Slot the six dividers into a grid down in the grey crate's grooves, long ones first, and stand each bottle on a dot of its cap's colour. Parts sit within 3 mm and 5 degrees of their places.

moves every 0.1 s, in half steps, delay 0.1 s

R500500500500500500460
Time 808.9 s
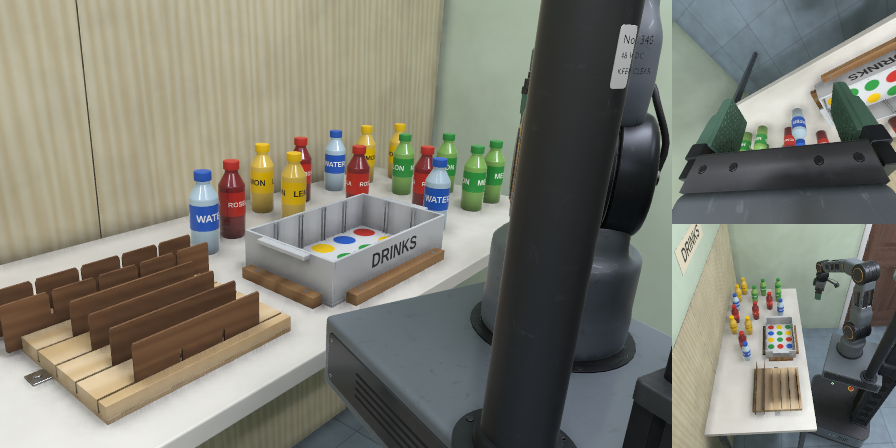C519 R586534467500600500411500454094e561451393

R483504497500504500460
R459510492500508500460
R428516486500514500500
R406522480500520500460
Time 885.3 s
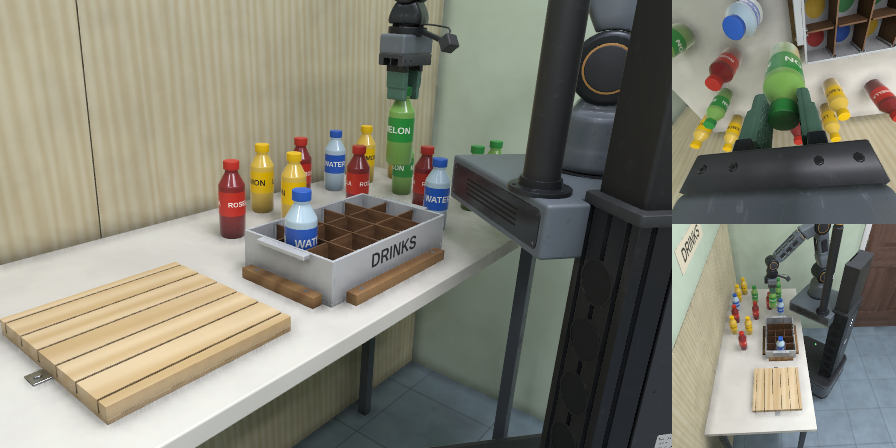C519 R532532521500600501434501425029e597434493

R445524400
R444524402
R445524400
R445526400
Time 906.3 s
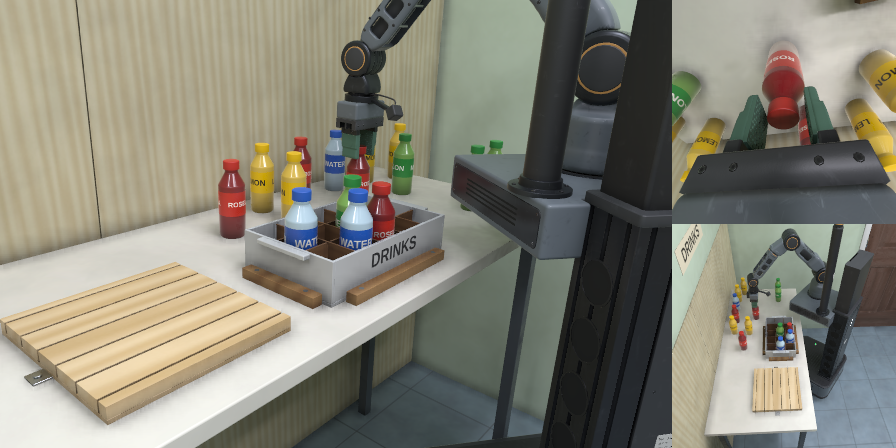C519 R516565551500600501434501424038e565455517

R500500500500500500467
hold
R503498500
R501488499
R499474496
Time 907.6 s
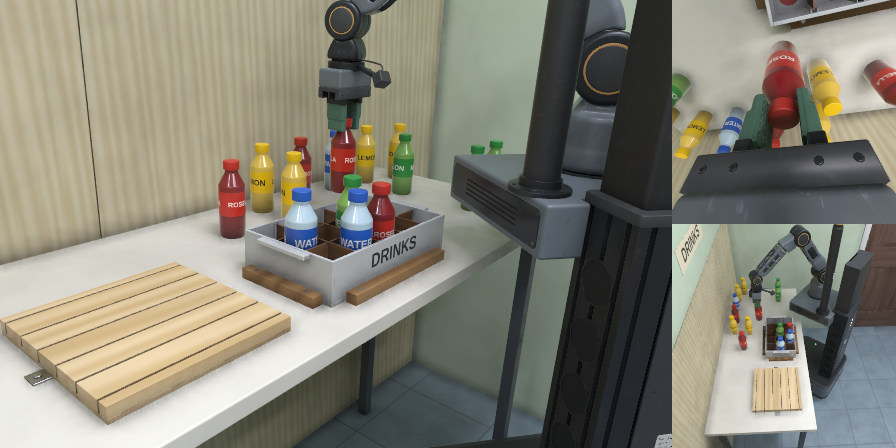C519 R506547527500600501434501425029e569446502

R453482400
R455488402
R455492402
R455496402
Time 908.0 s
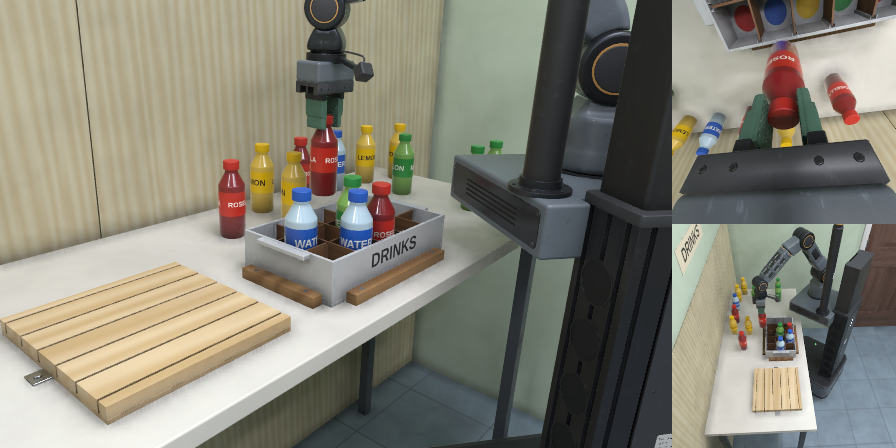C519 R496543506500600501434501425029e566447494

R453496400
R455498402
R453498403
R458500407
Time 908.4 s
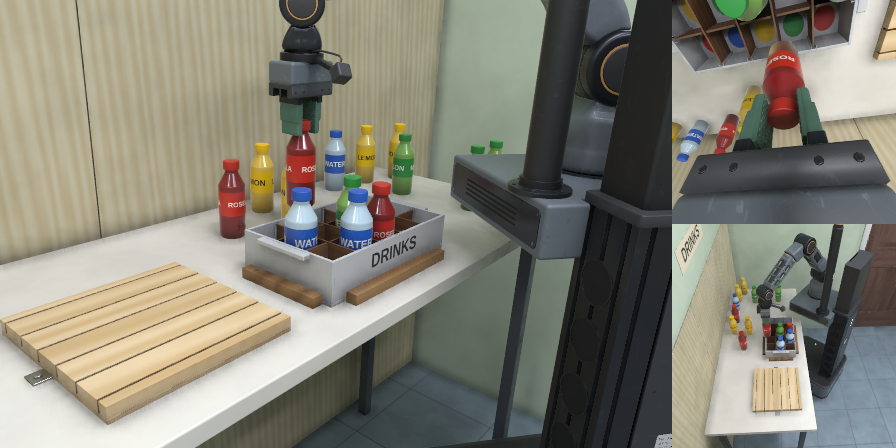C519 R487543485500600501434501425029e561451486

R467506426
R477510450
R488508476
hold
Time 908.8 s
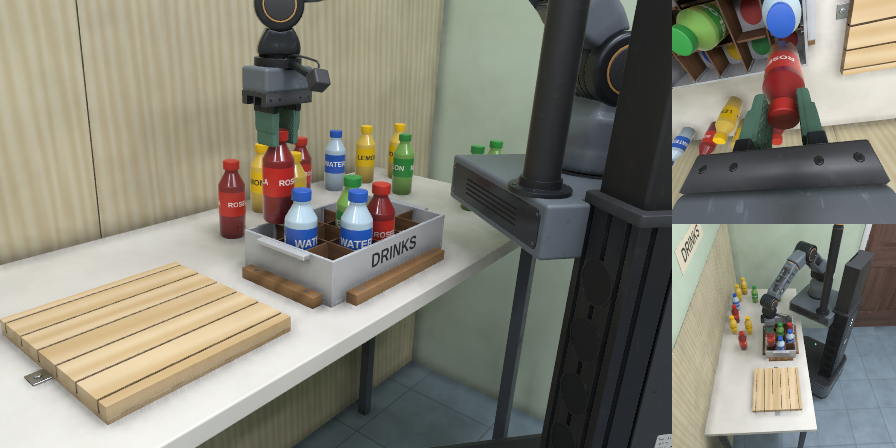C519 R479544469500600501434501425029e555457479

hold
hold
hold
R499512501
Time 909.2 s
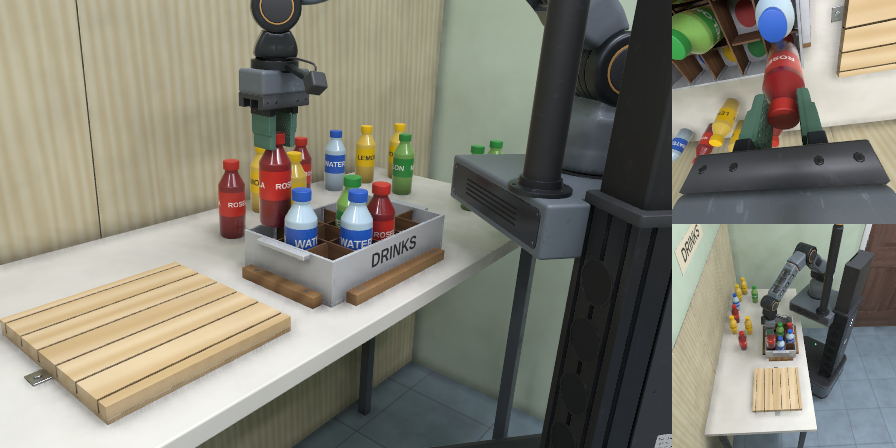C519 R479545468500600501434501425029e554457478

R499530501
R500546500
R500554500
R500560500
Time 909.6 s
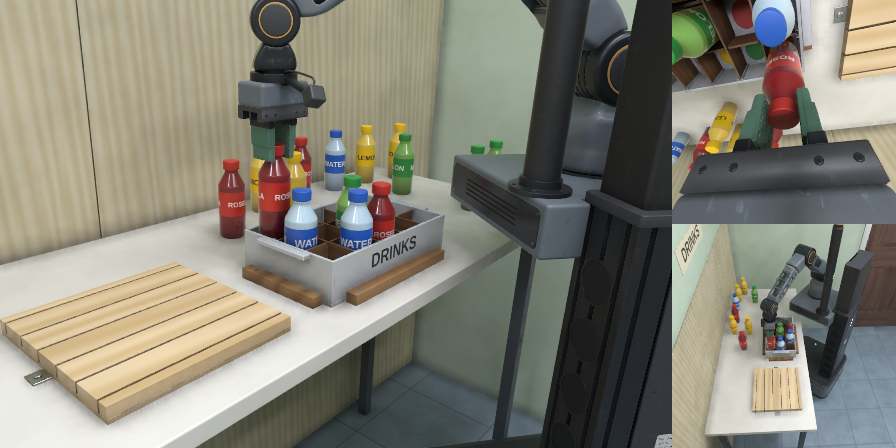C519 R478551468500600501434501425029e552459478

R501560501
R501546501
R500528500499500501511
R500512500
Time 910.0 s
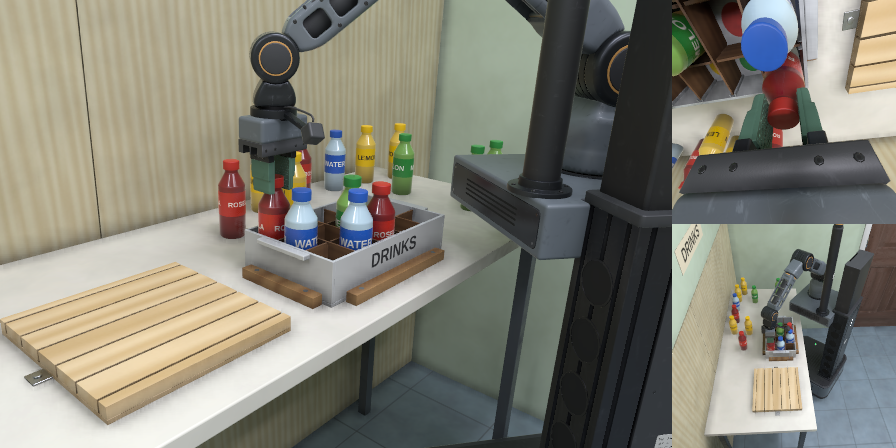C519 R478563468500600501434501425029e548465477

R500502500500500500500
hold
hold
hold
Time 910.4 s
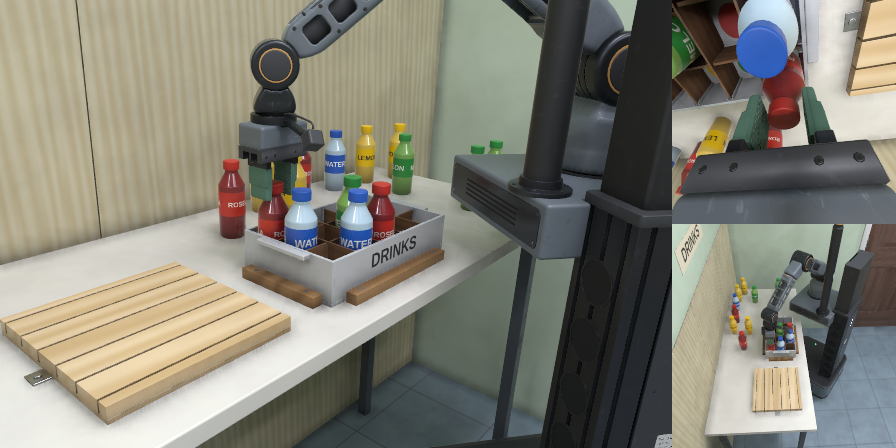C519 R478564468499600501434500424040e548465477

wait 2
R501472501500500500508
R500444503
R493446515
R482470534
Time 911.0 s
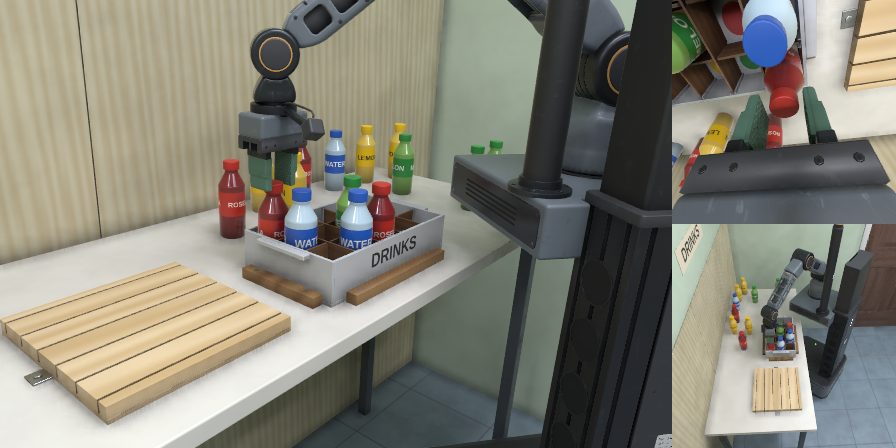C519 R478558468499600501434500424040e550463478

R465494562
R453508584
R446510597
R443504600
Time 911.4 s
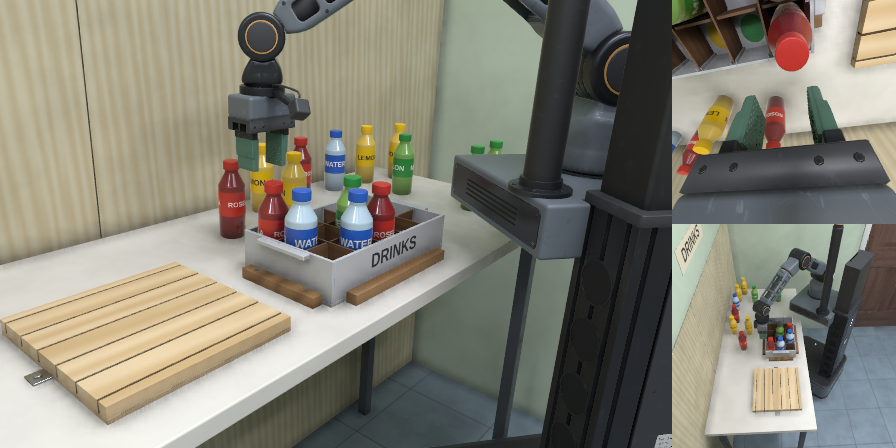C519 R472555480499600501434500425048e547466483

R443500600
R448502595500500500500
R458508577
R469510555
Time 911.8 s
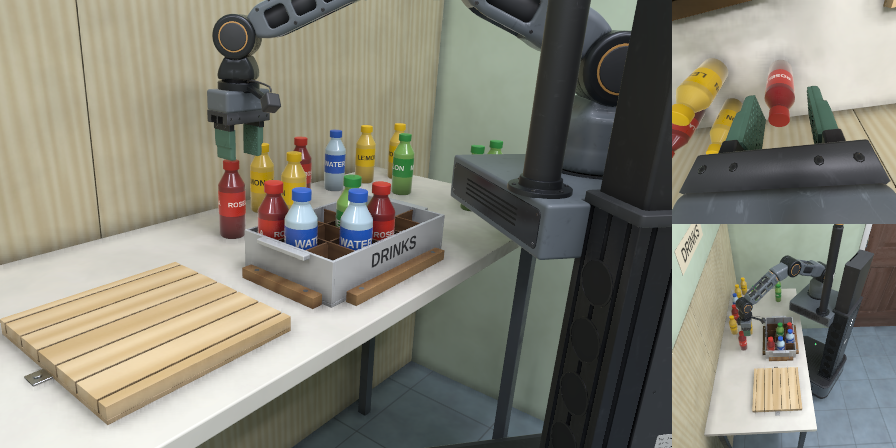C519 R460556501500600500434500425048e540478493

R484506527
R494502508
hold
hold
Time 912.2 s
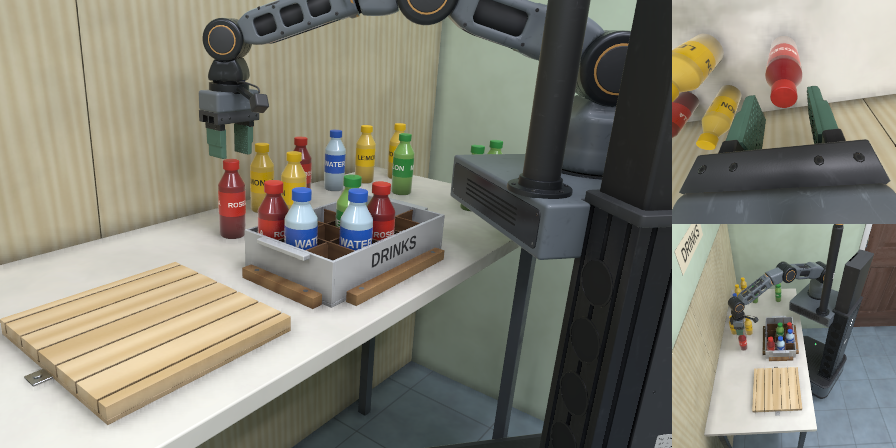C519 R455558508500600500434500425048e537486497

R501516499500500500494
R501534499
R500540500
R500534500
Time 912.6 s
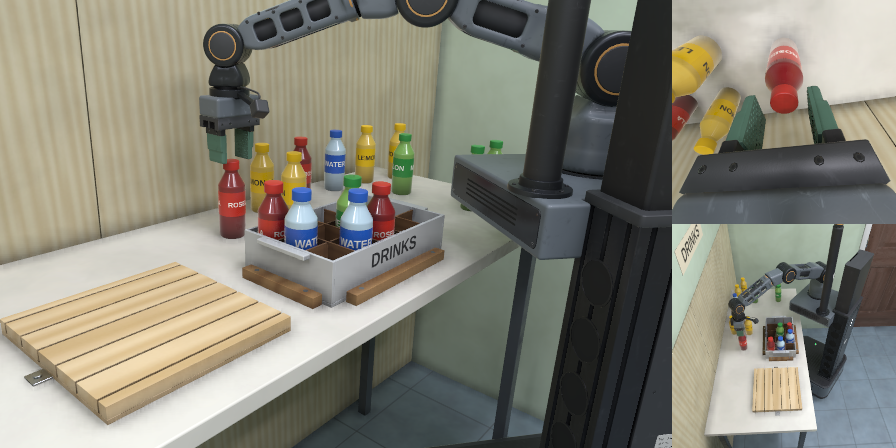C519 R456561508500600501434500424048e536488497

R500520500
hold
hold
R501498501500500500460
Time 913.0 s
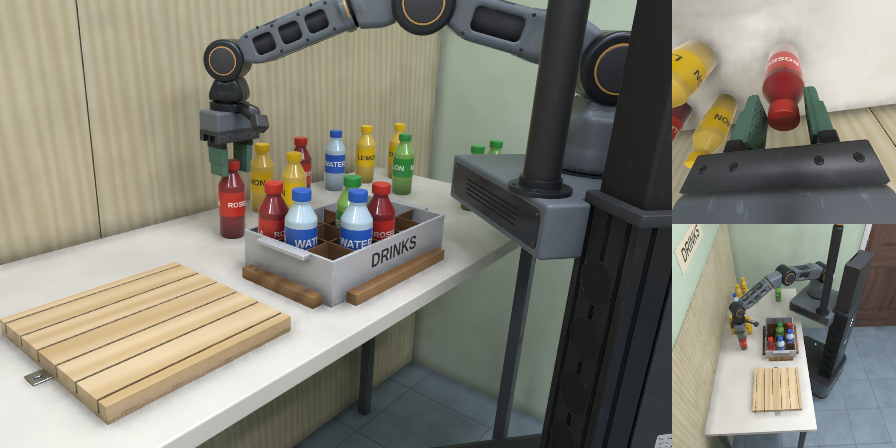C519 R455566508500600501434500424042e536490497

R501498501500500500460
R500500500500500500467
R500500500
R500498500
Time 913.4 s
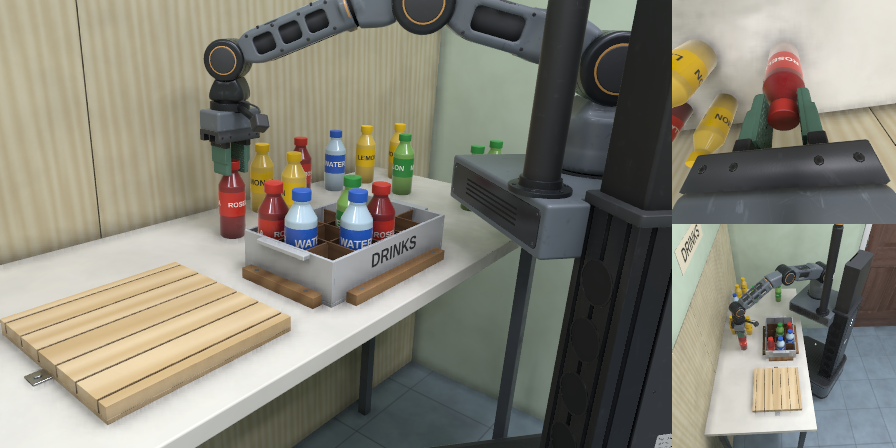C519 R456566508500600501434500425029e536490497

R500488500
R503474497
R519448485
R536428468
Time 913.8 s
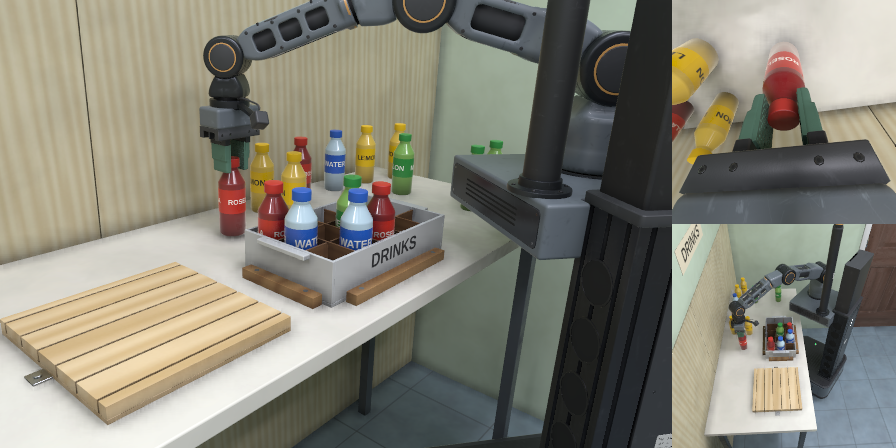C519 R456564508500600501434500424029e536488497

R556426449
R572440436
R580452431
R585460426
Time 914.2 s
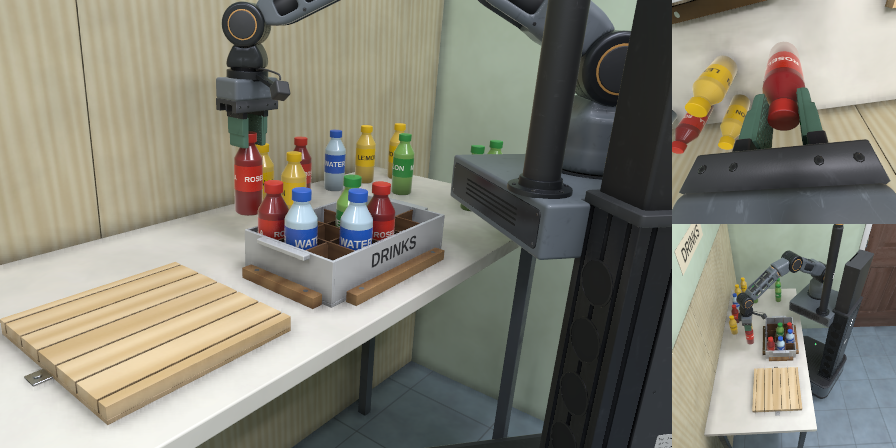C519 R466550499499600501434500425029e545468492

R585472424
R586480422
R586488422
R583496428
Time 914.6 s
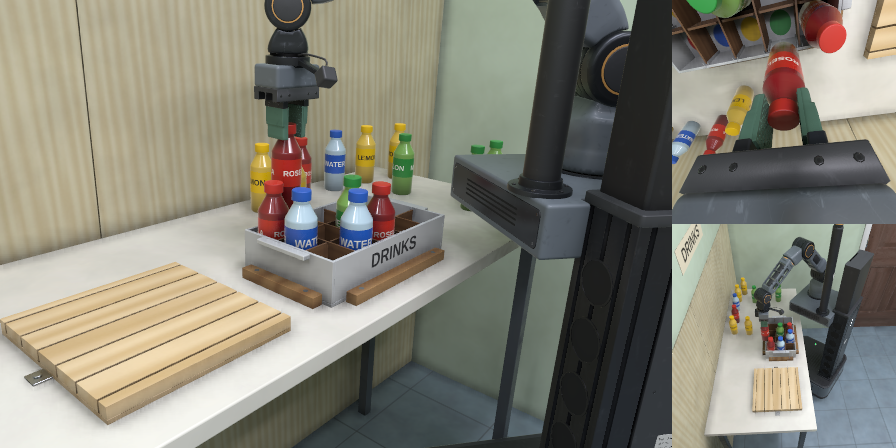C519 R485544483499600501434500424029e559452485

R567504440
R546510458
R523508481
R507502493
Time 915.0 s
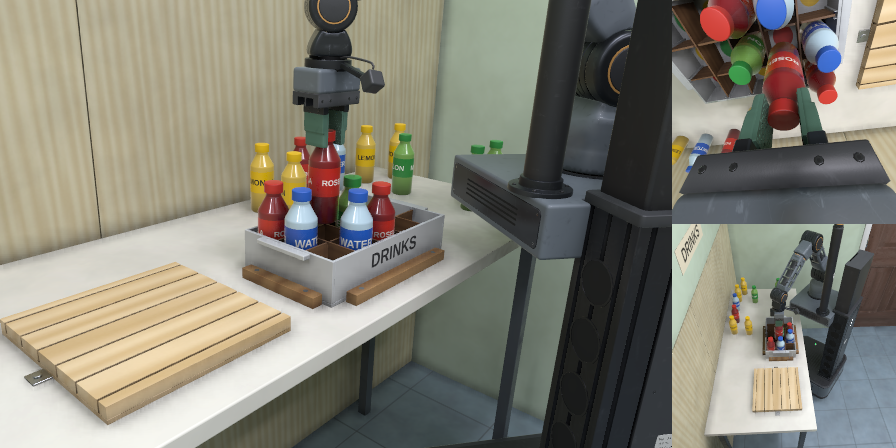C519 R499544470500600501435500424029e568446480

hold
hold
R500514500
R500532500
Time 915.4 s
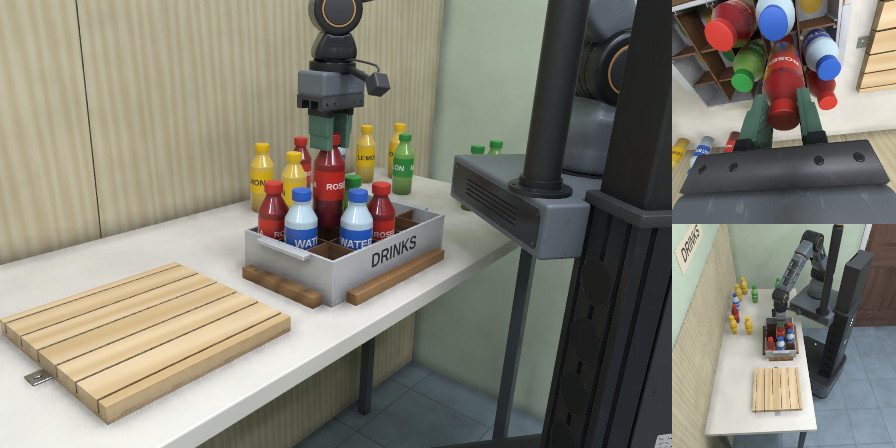C519 R500545469500600501435500424029e568445480

R500546500501500499500
R500554500
R500560500
R500558500
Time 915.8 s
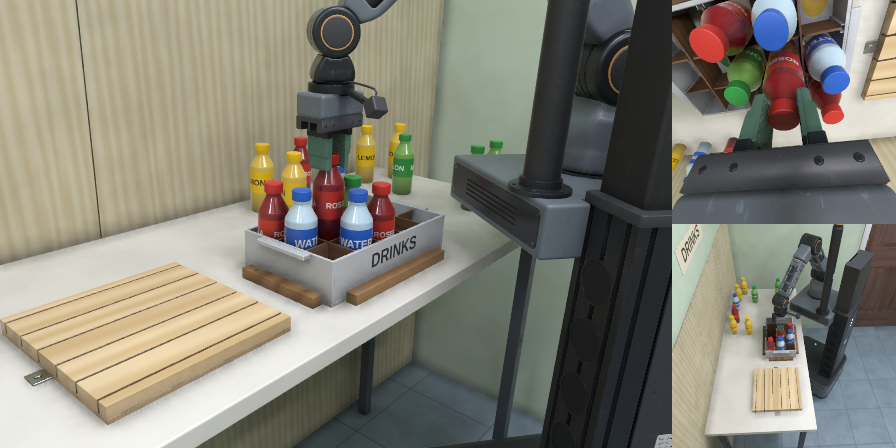C519 R500556469500600501435501424029e562450479

R500546500
R500530500500500500511
R501512501
hold
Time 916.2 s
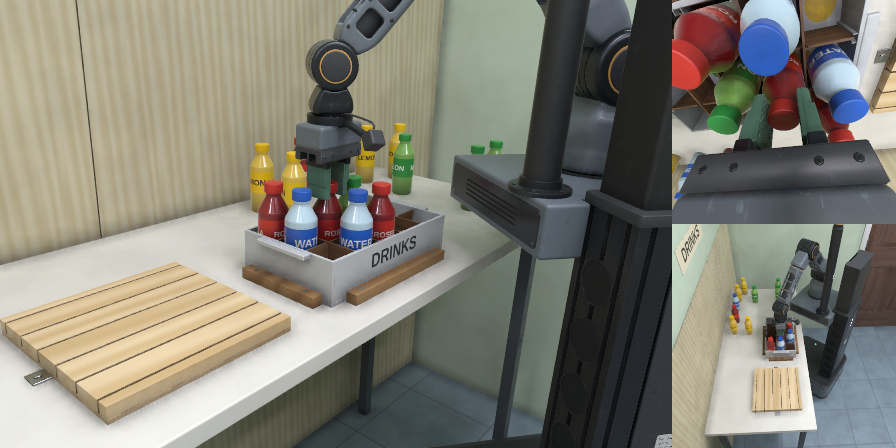C519 R500564469500600501435501424029e558453478

hold
R500500500
hold
hold
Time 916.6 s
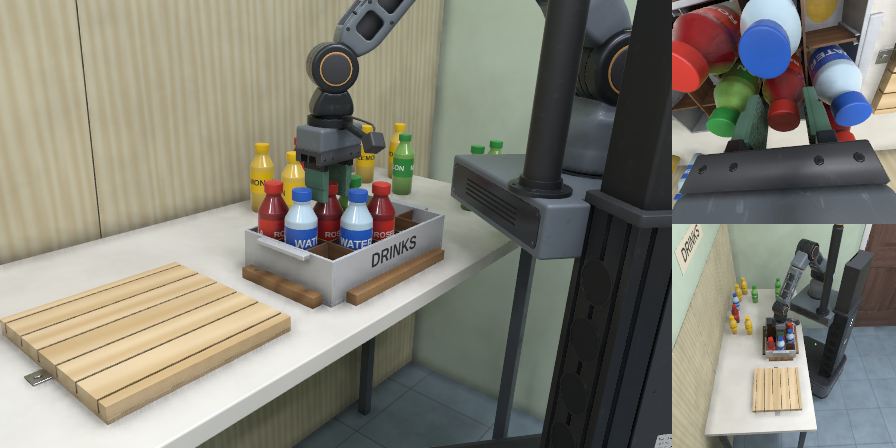C519 R500565469500600501435501424040e558454478

R500500500
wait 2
R500470500500500500508
R499442504
R494442525
R486464552
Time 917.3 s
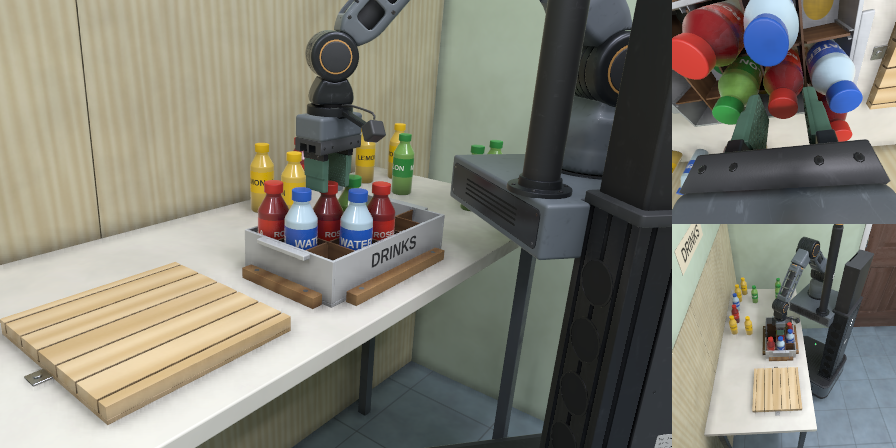C519 R500559470500600501435501424040e561451479

R477484583
R474496603
R470502613
R469504614
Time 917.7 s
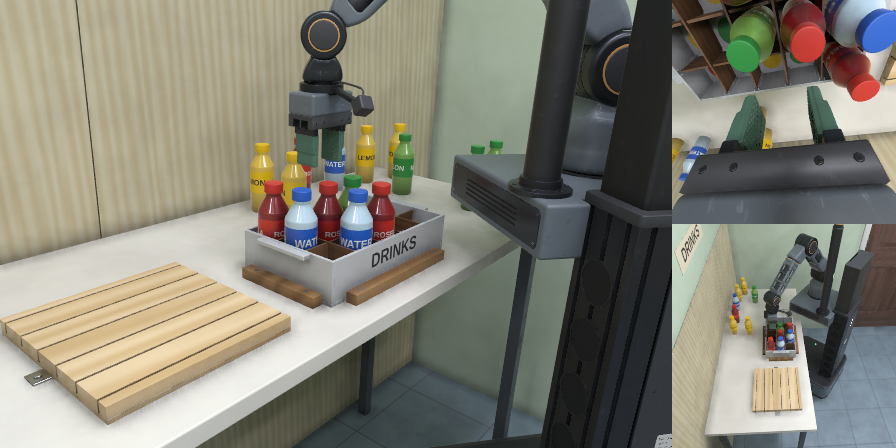C519 R495554485500600501435501424048e561450486

R470506613
R470506613
R469506611
R471508606
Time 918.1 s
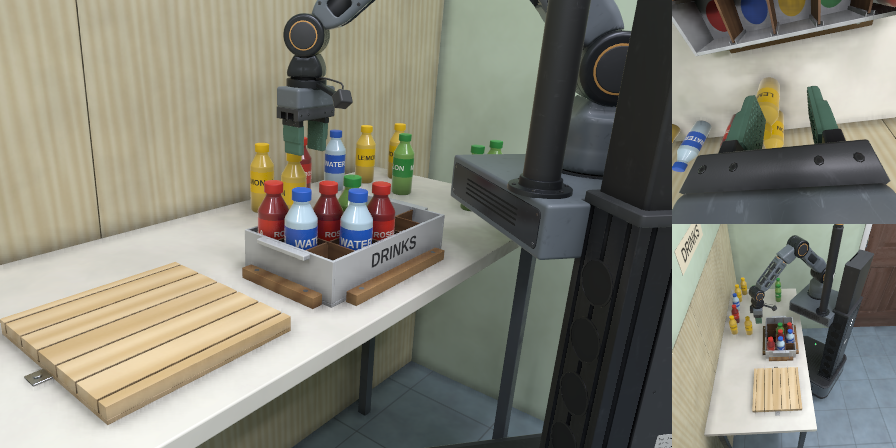C519 R489555509501600501435501424048e556455496

R477512583
R484516558
R492510530
R497504511
